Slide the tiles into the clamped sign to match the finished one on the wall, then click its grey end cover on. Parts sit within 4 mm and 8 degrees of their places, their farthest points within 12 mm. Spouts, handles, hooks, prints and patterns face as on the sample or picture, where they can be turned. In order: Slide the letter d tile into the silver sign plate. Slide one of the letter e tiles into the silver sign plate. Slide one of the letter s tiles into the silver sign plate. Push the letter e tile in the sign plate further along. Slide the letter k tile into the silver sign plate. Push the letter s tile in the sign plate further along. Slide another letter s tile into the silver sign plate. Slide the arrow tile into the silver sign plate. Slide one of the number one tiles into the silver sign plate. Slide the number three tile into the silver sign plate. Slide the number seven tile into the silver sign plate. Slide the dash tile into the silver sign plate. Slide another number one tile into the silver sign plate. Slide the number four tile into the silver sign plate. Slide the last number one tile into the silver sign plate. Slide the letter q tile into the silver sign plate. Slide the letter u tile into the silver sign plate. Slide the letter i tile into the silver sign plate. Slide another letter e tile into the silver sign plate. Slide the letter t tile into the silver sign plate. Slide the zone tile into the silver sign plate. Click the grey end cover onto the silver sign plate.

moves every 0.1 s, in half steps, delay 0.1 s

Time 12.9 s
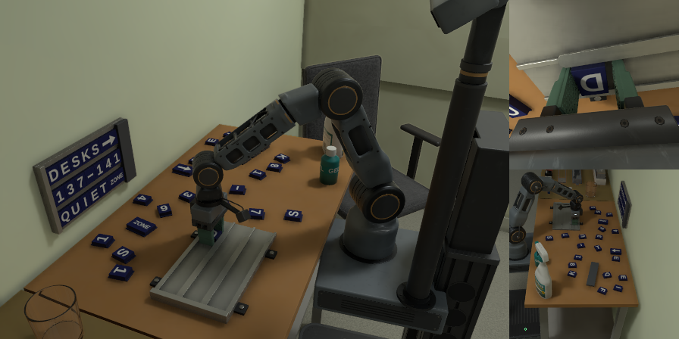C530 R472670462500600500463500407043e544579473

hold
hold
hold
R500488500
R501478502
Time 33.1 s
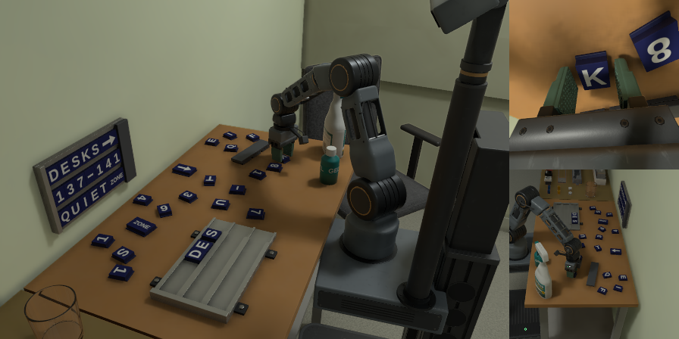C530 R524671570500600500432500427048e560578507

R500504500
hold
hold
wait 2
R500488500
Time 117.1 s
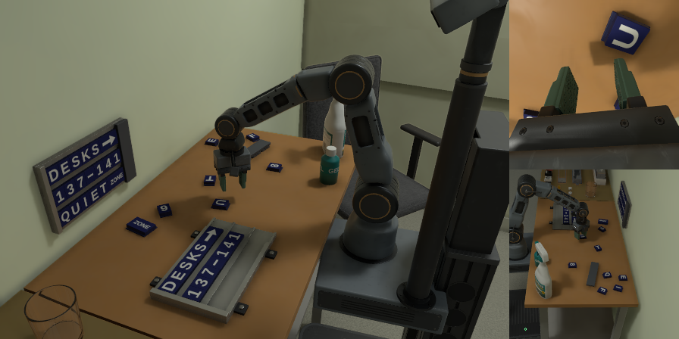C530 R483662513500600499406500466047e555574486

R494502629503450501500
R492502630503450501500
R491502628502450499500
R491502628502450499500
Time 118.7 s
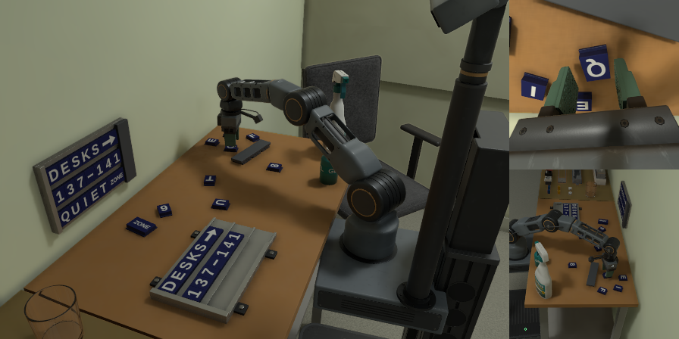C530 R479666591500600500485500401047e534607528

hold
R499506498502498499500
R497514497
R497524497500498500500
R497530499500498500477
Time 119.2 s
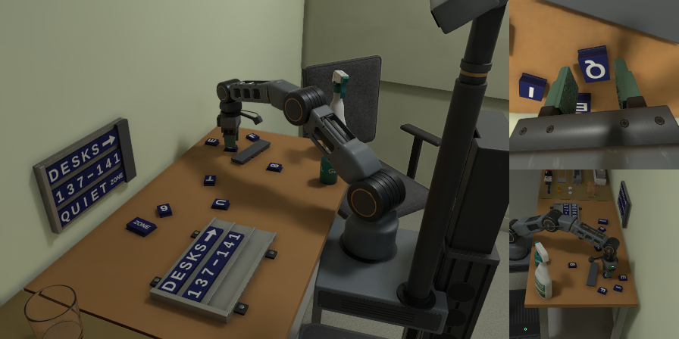C530 R479667591500600501485501401047e534607528

R498524501
R499512498
hold
R500502500
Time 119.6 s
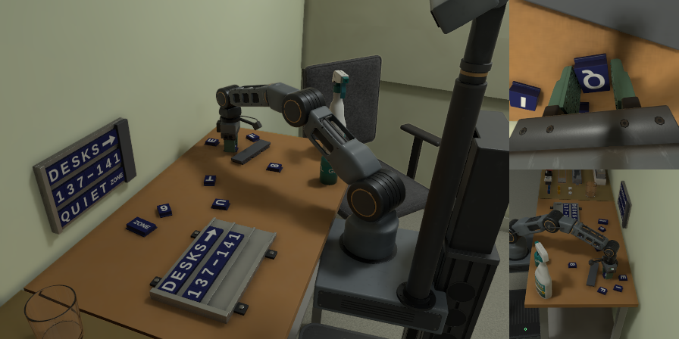C530 R478672591500600501486501401035e533608528

hold
hold
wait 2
R500490500
R502478499
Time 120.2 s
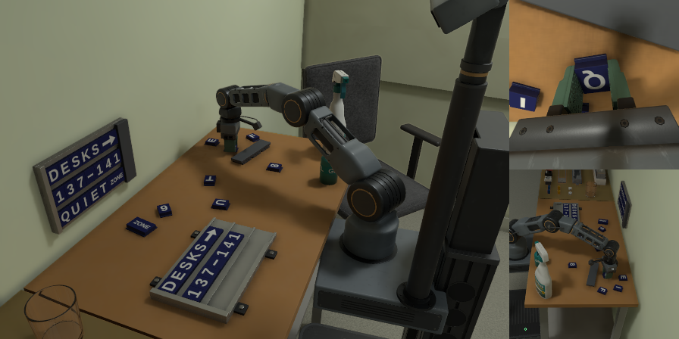C530 R478672591500600501486501401033e533608528

R502468493
R503468484
R507470458500502500500
R513478432498504501500
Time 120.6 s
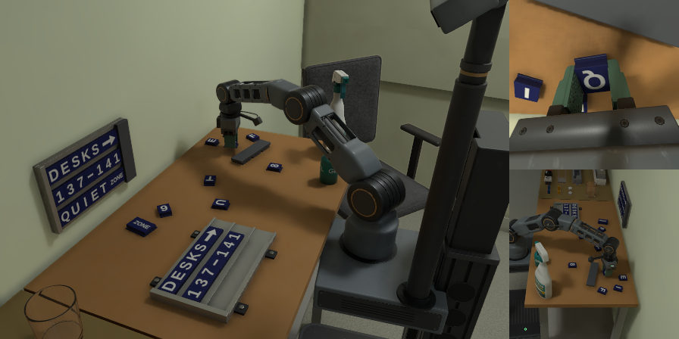C530 R479666589500600501486501401033e534605527

R518486405498506501500
R522494387500506500500
R524498380499506498500
R525498377499508498500
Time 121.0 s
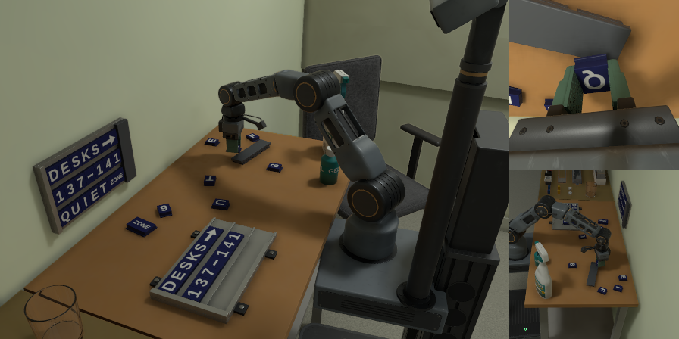C530 R482663569500600501482501402033e541589513

R523498378497508499500
R523498378498506501500
R523500378498506501500
R523500376499506498500
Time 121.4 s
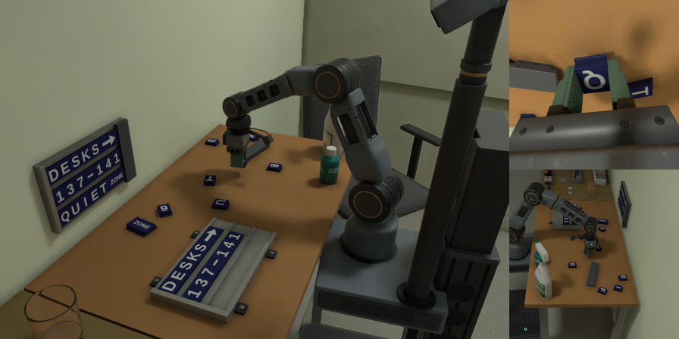C530 R488663543500600501477501403033e550578498

R523498376499506498500
R525498375498506501500
R525498375498508501500
R523498376497508499500
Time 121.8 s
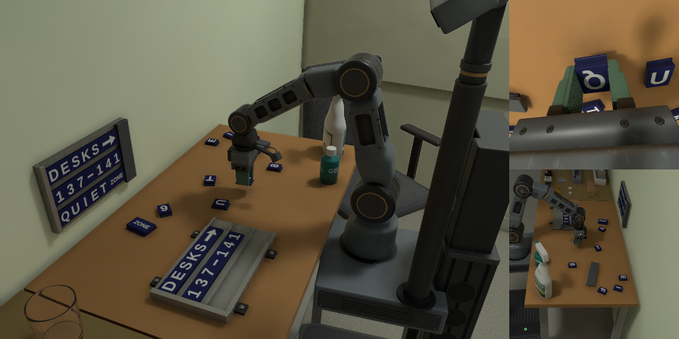C530 R493663516500600501473501404033e561573486

R523498376497506499500
R523500376498506501500
R523500376498506501500
R522500378497506499500
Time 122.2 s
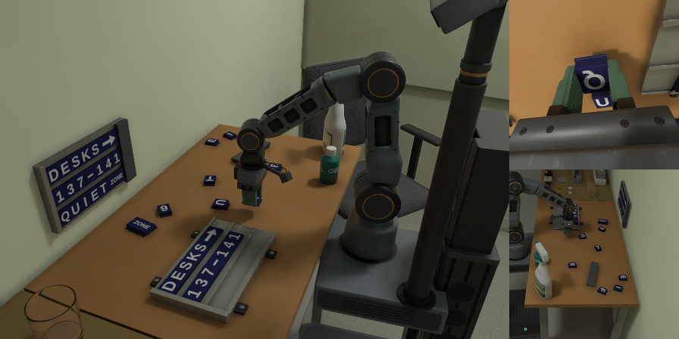C530 R499663489500600501468501405033e571571479

R520504394497506499500
R517510414
R508514444497504499500
R501514472
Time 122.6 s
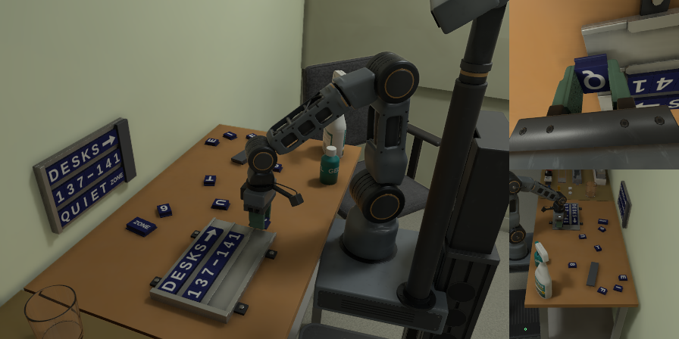C530 R503665467500600501464501407033e574571478

R499510490
R499506498
R500504500
hold
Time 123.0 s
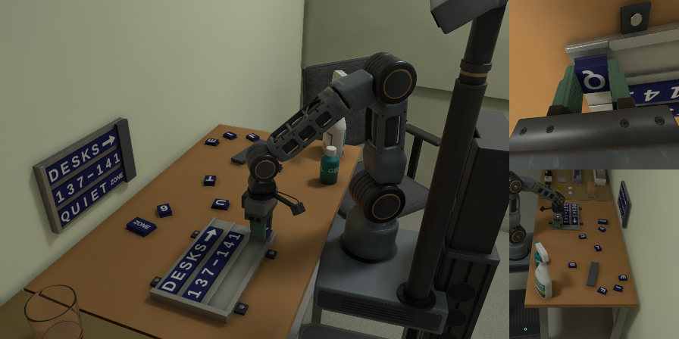C530 R504667463501600500463500407033e572571477

hold
hold
R499504498501500502500
R499508498
R500510500
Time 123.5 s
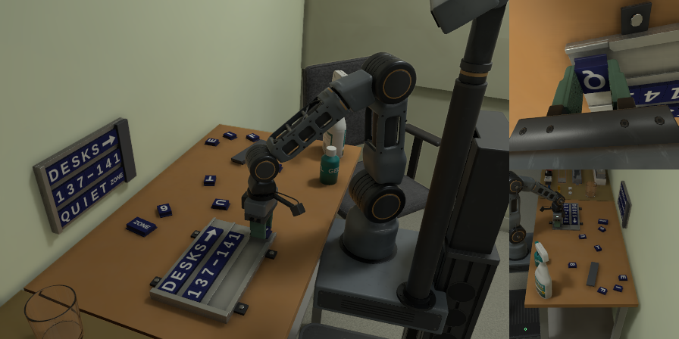C530 R504667463500600500463500407033e572571477

R500508500
R500508500
R499506498
R498502494
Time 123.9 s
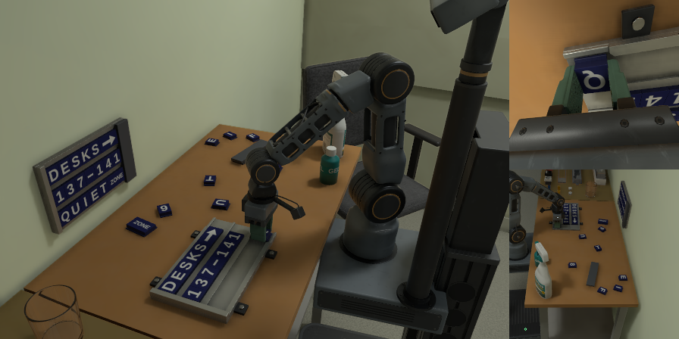C530 R504670463500600500463500407033e571571477

R496500489
R492500475
R485500463
R483500457
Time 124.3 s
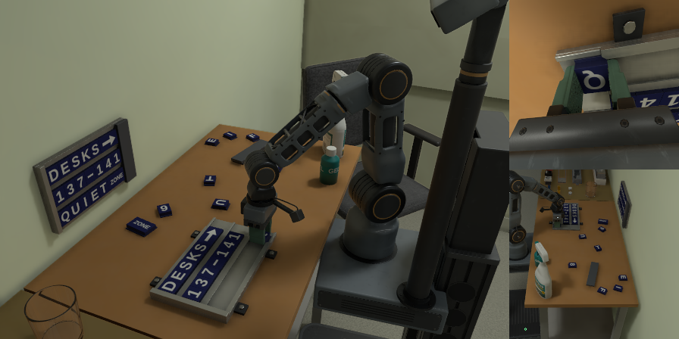C530 R503670460500600500463500407033e569571476

R484500459500500500510
R490500472500500500505
R495500485
R498500494
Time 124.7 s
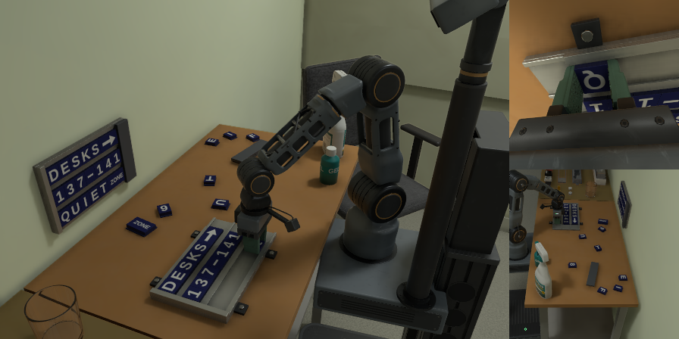C530 R499670452500600501463501407033e565572474

hold
hold
hold
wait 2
R500490500
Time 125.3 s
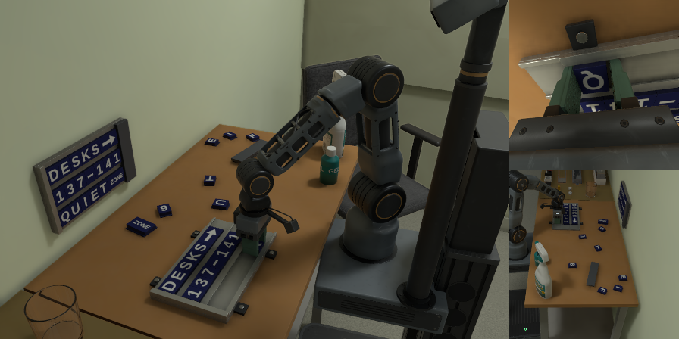C530 R499670451500600500463500407038e564572474

R500480500
R498474505
R494472513500498500510
R483476536500496500500
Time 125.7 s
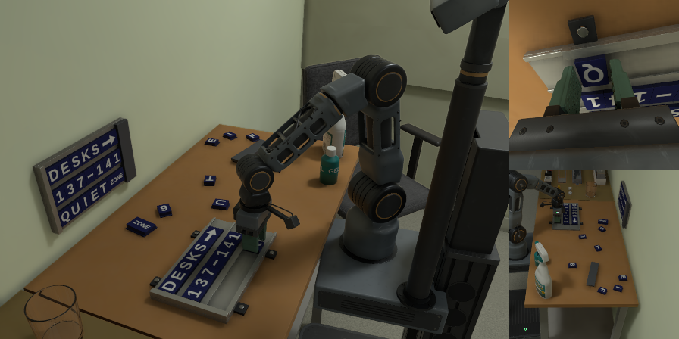C530 R499666452500600500463500407038e566572475

R471482558500496500500
R460490579500494500500
R452496593500492500500
R450500602500492500500
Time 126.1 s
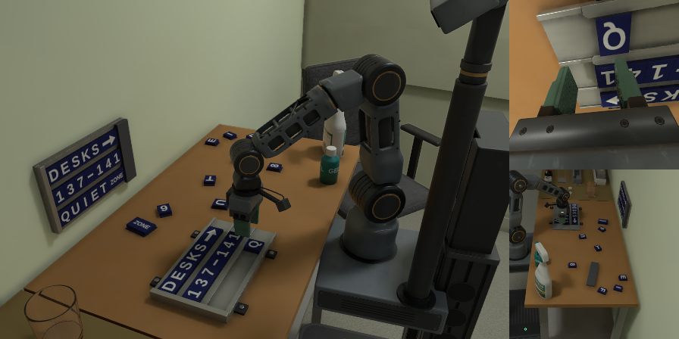C530 R493662463500600500466500406048e565572476

R450502602502492499500
R450502602503492501500
R452504599503492501500
R458506586502492499500
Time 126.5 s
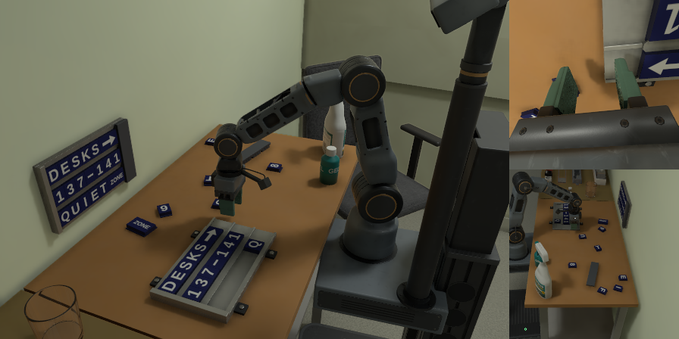C530 R482662485500600500472500404048e557573480

R465510569502494499500
R477514544501496502500
R490514520501498502500
R496510508
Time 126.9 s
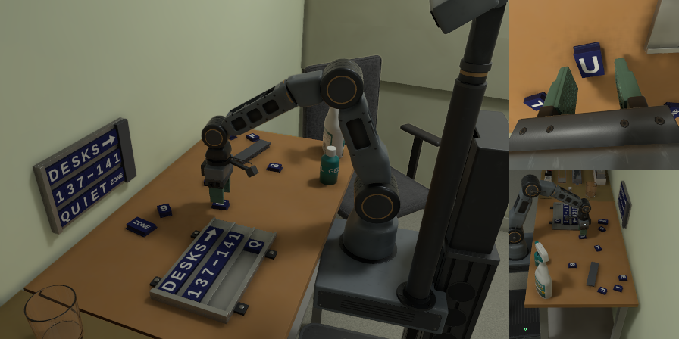C530 R475664500500600500476500403048e548576484

R499506503
hold
hold
hold
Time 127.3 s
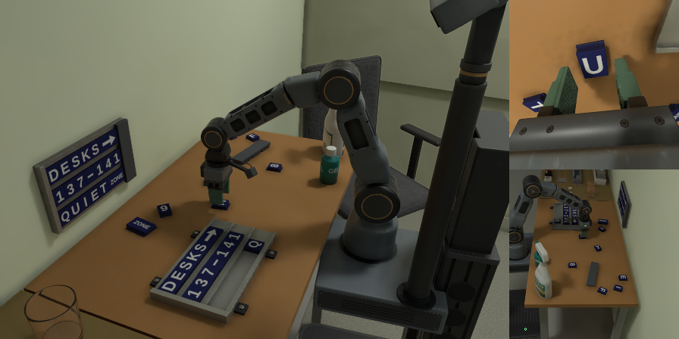C530 R475666501500600500477500403048e547577485

R500506500
R502514499
R502526499500498500500
R502532499499498498476
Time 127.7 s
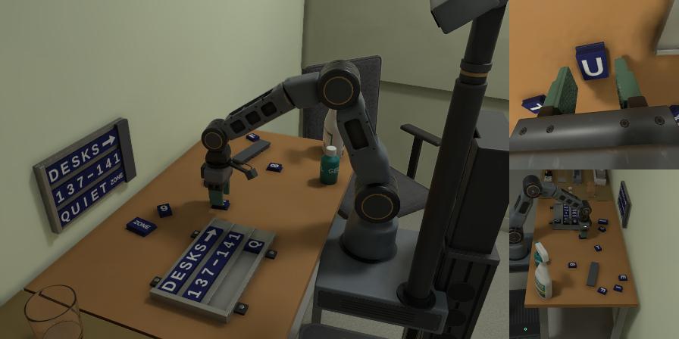C530 R475667501500600500477500403048e547577485

R502526499
R502514499500500500500
hold
hold
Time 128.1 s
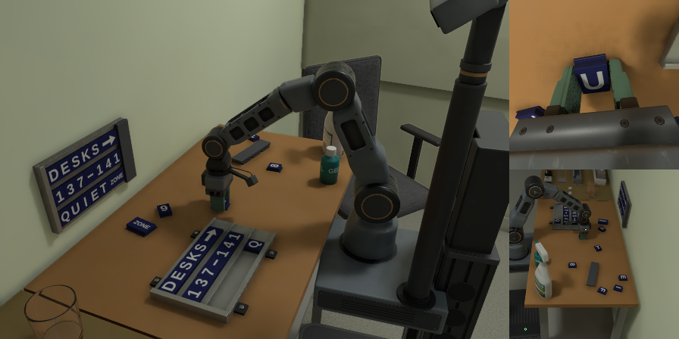C530 R475672500500600500478500403034e545578485

hold
hold
hold
R500488500
R500476500
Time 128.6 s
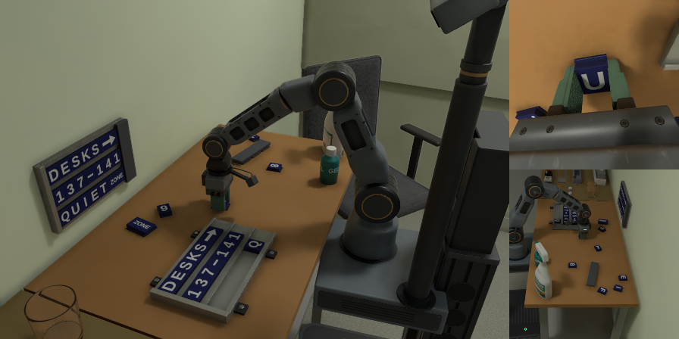C530 R475672500501600500478500403033e545578485

R502468499500496500500
R503468497500488500500
R508472487500472500500
R516478478500454500500
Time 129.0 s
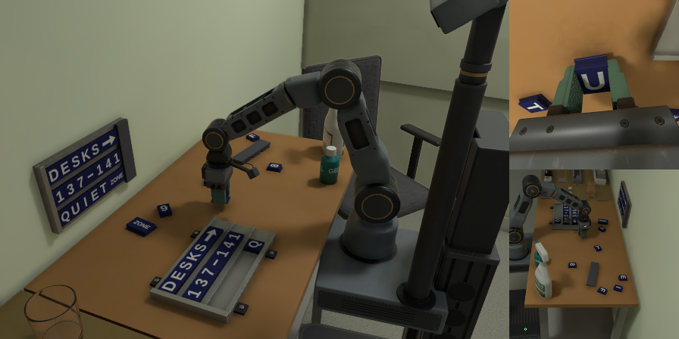C530 R476665500500600500484500401033e548577485

R522488471500436500500
R525496468500424500500
R526498466500418500500
R526500464500418500500
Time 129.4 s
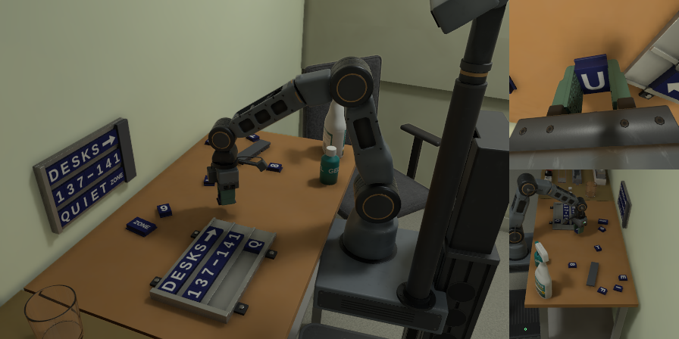C530 R480663493500600500534500406033e553575482

R527500463500418500500
R527500463500418500500
R528498465500418500500
R526500466500416500500
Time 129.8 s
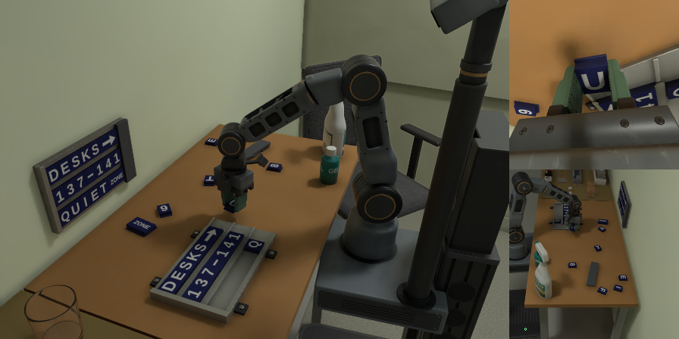C530 R486663485500600500583500444033e559573480

R526500464500416500500
R527500463500418500500
R527500463500418500500
R526498464500418500500
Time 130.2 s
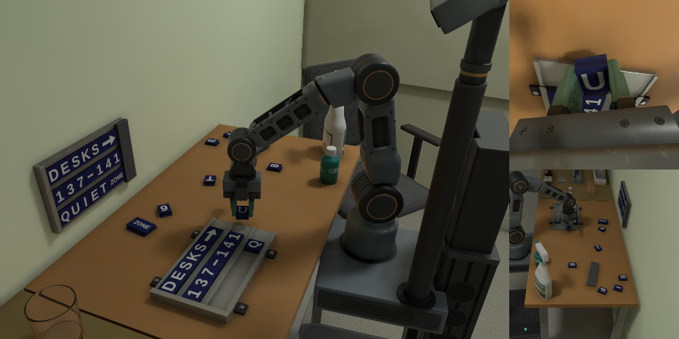C530 R492663477500600500600500503033e565572478

R526498464500418500500
R528500465500418500500
R528500465500418500500
R526502466500420500500
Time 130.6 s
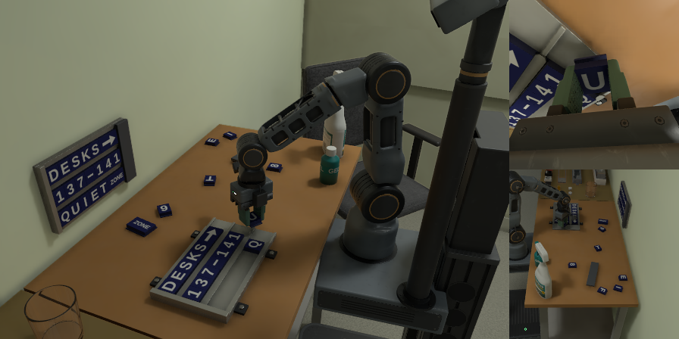C530 R498663470500600500579500561033e570571478

R521506469498430501500
R519510476500444500500
R512514485500464500500
R506516492500482500500
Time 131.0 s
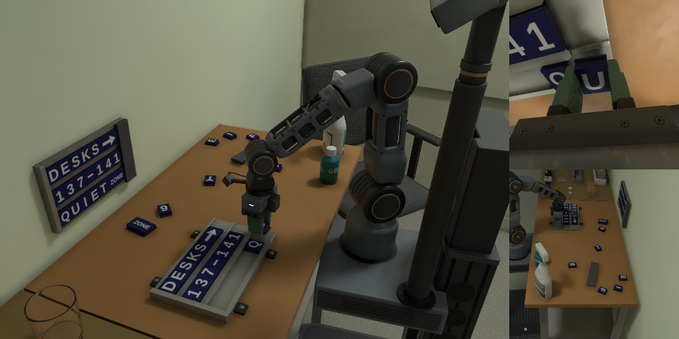C530 R503665464500600500541500591033e573571478

R501512497
R500506500
hold
hold
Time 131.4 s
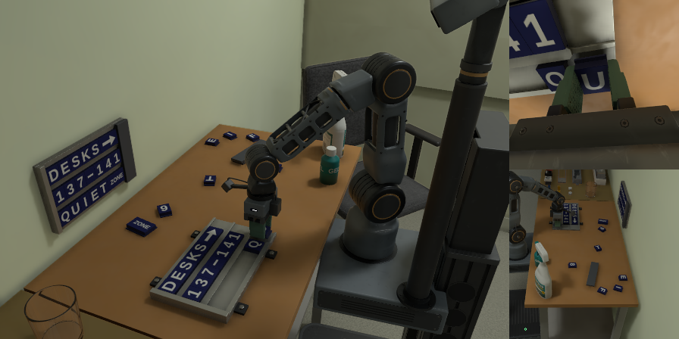C530 R503667463500600500537500593033e572571477

hold
R500504500
R500510500
R500512500
R500510500
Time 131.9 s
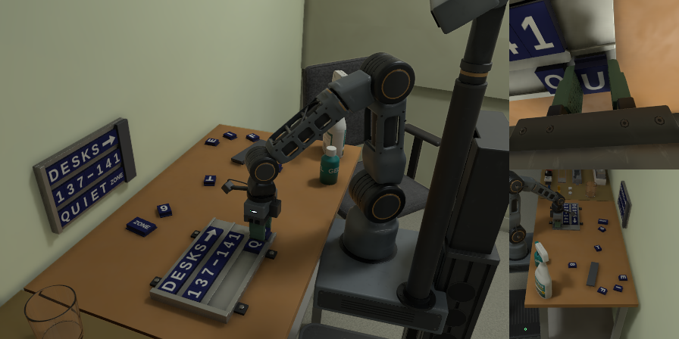C530 R503668463500600500537500593033e571571477

R500506500
R500504500
R499504496
R496502489
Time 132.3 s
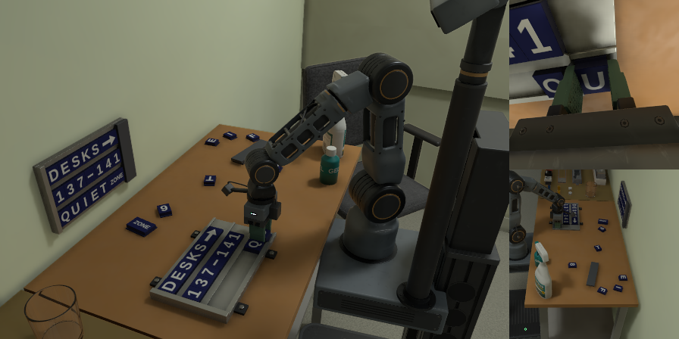C530 R503670463500600500537500593033e570571477

R490500476
R485500463
R483500457
R486500458497500499510
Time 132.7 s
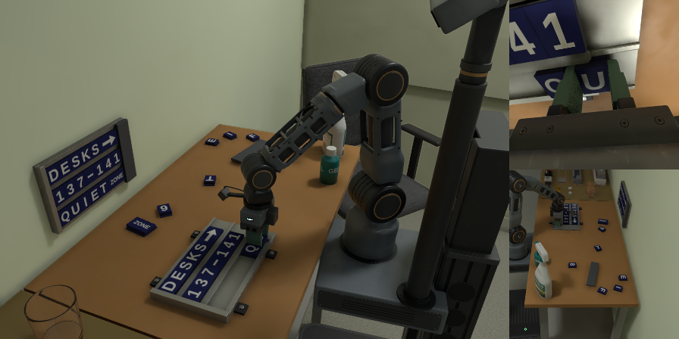C530 R501670457500600501537500593033e567571476

R490500470498500501505
R492500484
R496500495500500500500
R499500498
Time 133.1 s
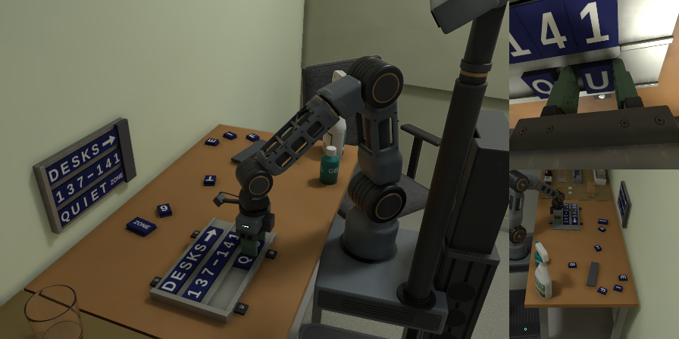C530 R498670451500600500537500593039e564572474

hold
hold
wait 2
R501490502
R501478502
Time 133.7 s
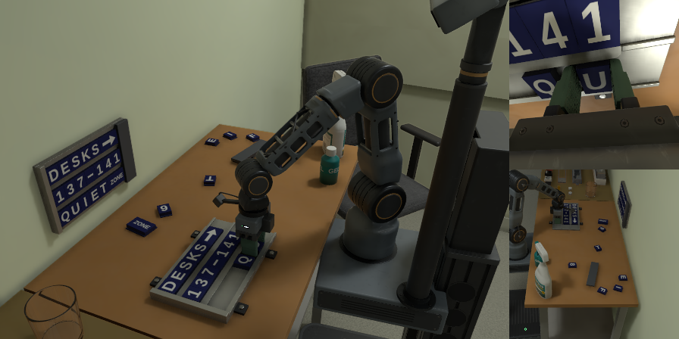C530 R498670451500600500537500593038e564572474

R498472507500504500500
R498474518500512500510
R495476546497528499500
R490480575497544497500
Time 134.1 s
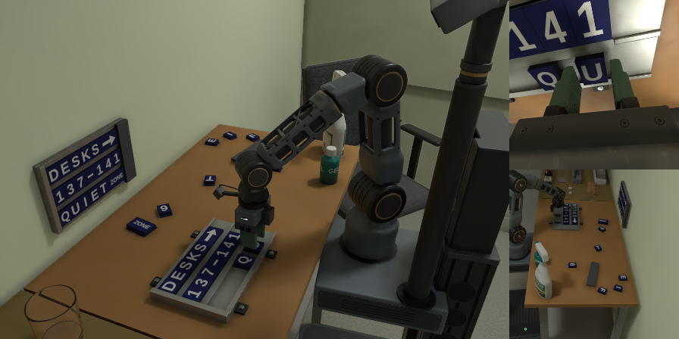C530 R498665453500600500541500591038e567572475

R487490604496562495500
R484496620496574495500
R485498630496580495500
R484500632496582495500
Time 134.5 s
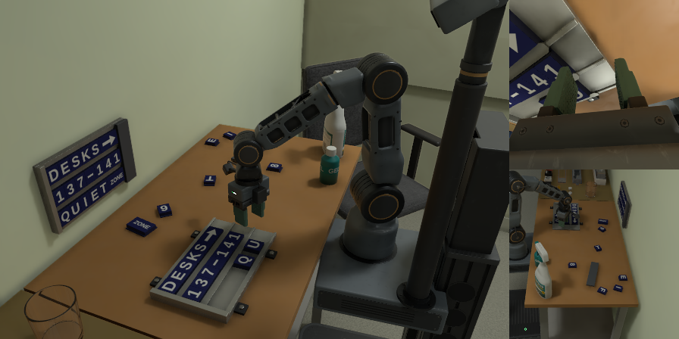C530 R496662474502600496576501565048e568571478

R482500633494582496500
R482500633493582498500
R482500633494582500500
R482500633496580499500
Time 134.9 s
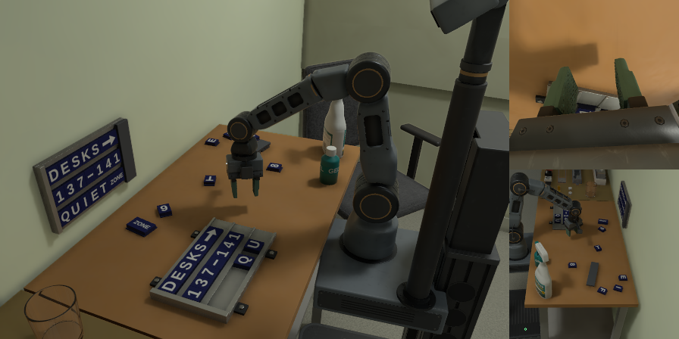C530 R492662502501599489600500509048e562572483

R482502633496580501500
R480502634494582502500
R480500634495582504500
R481500636495582504500
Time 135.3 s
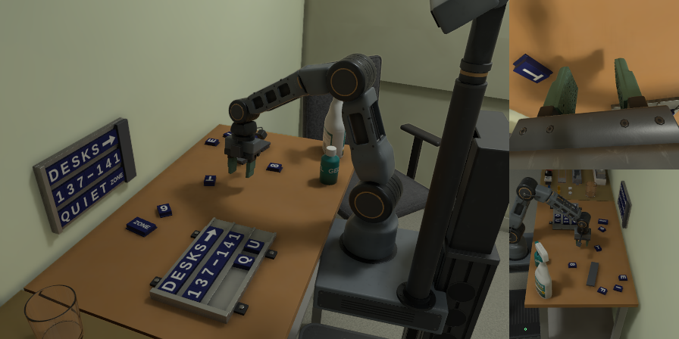C530 R489661530493599487587500450048e555576494

R480500634498582505500
R481502636498582507500
R481502636498582507500
R481500636498582507500
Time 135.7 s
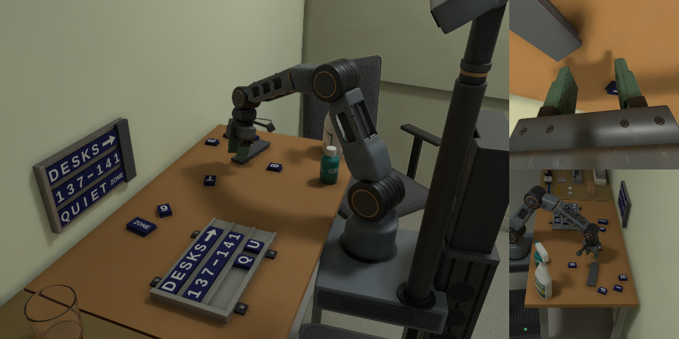C530 R485661559482598492542500409048e549582508

R481500636500582506500
R481502636503582508500
R483502635503582508500
R484502630503580508500
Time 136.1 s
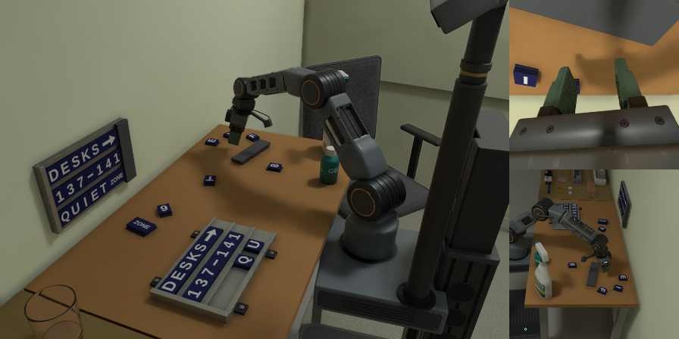C530 R481661589476597504482500402048e543593522

R486506613504568505500
R487512591504556505500
R490514558503536503500
R495516529503518501500
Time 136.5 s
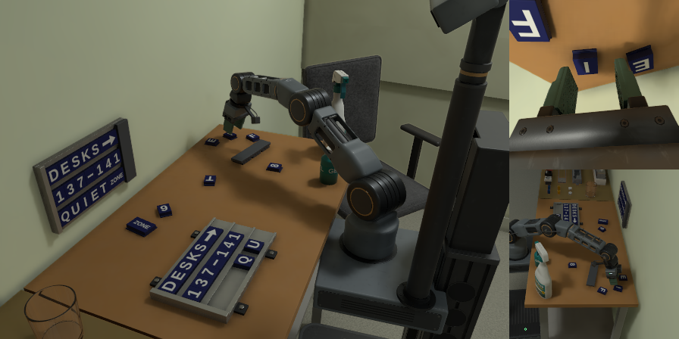C530 R478662613478596518436500423048e538612535

R498510511
R499506503
hold
hold
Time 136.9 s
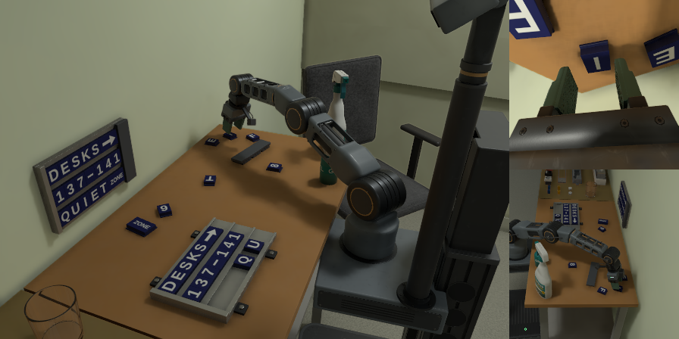C530 R478664617479596521430500429048e536618538

hold
hold
R496506499
R494512500
R491524503
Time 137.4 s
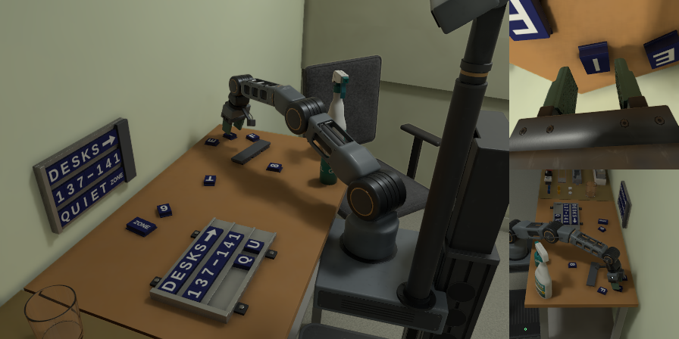C530 R477665617479596521430500429048e536618538

R489530506500500500476
R491524503
R496512501
R498504501
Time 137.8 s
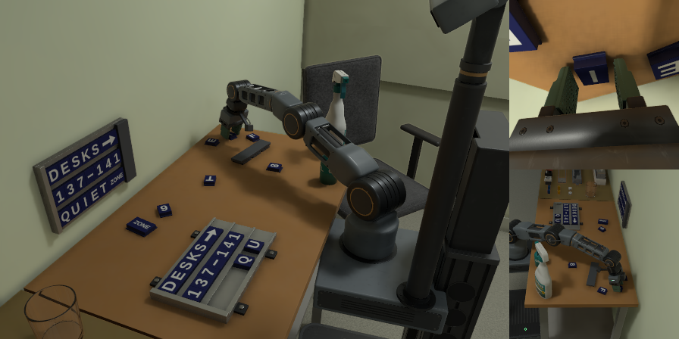C530 R475670618479596521430500429042e535622539

hold
R500502500
hold
hold
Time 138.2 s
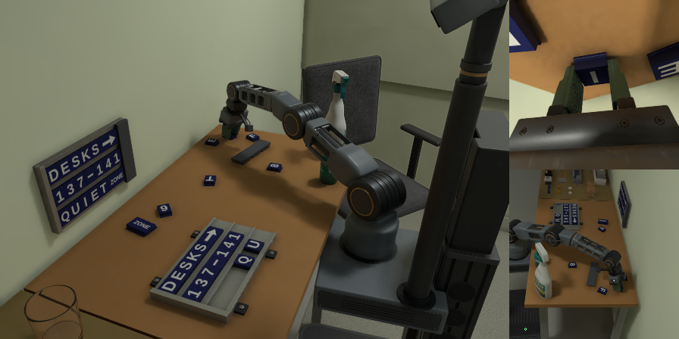C530 R475670618479596521430500429033e535623539

hold
R500490500
R500478500
R500468494
R503468484500498500500
R506472462500496500500
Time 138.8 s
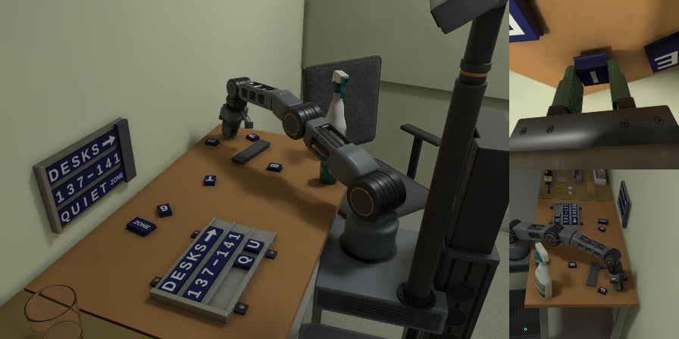C530 R475666618479596521430500429033e535622538

R511478439500496500500
R514484413500494500500
R519492396500492500500
R521500383499492498500
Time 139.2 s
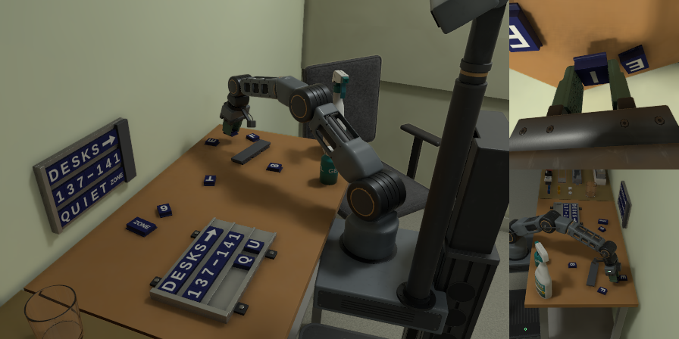C530 R477662605478595521433500426033e539602529

R523502378497492499500
R523502376497492499500
R523500376497490499500
R523502376497490499500
